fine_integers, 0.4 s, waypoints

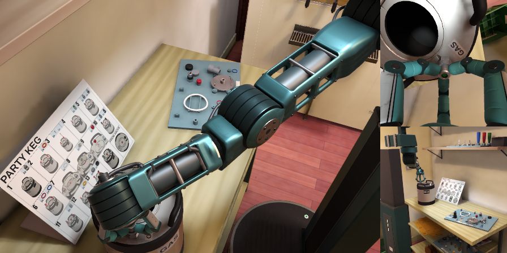R 505 383 1052, 0 -1 -100, -43 90 -1, 13, tips 0 -14 136, 15 9 136, -11 7 136. Base. Camera 321 665 1705, 14 -67 -73, -98 -20 0
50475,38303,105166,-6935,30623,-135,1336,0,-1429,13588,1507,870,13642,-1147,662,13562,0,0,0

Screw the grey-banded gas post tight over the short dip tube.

50372,38611,105242,-11203,29358,-41,2089,0,-1889,13560,1863,1081,13650,-1533,862,13582,-6,0,3
